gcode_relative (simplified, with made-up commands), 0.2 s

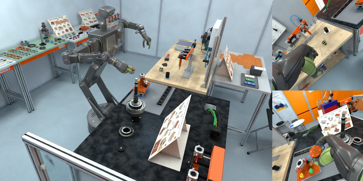R 497 -345 1154, 37 72 -59, 88 -48 -2, 44, tips 14 16 124, 23 77 125, 5 73 125, -10 43 56, -22 41 51. L 316 396 1067, 0 0 -100, -99 17 0, 34, tips 15 -13 124, 15 -80 125, 6 -43 74, -10 -40 66, -21 -39 60. Base. Camera 1114 -1576 1834, -35 77 -54, 90 44 3

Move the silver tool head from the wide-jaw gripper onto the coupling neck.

T1 G91 G1 X24.0 Y35.3 Z-14.7 A0.4 B-0.2 C6.7 S29.5
T2 G91 G1 X0.0 Y0.0 Z0.0 A0.0 B0.0 C0.0 S33.8
